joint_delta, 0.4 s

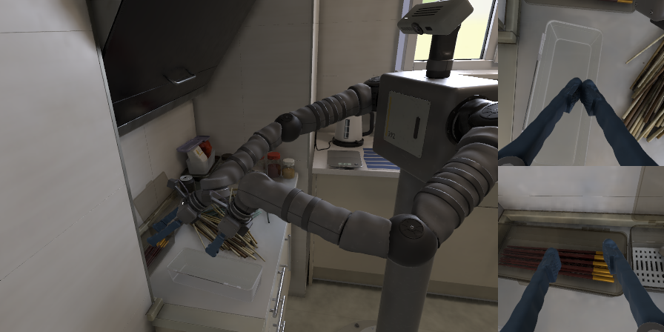R joints 79 -1 -114 34 -147 47 68, 870 -92 71, 79 -13 -60, -17 -99 0, 60. L joints 63 26 -65 81 -146 78 -5, 704 71 95, 45 -30 -84, -54 -84 1, 0. Camera 731 811 654, -17 -90 -39, -98 21 -5

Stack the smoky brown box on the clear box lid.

R538554461690408596611499 L450459577401518327502540
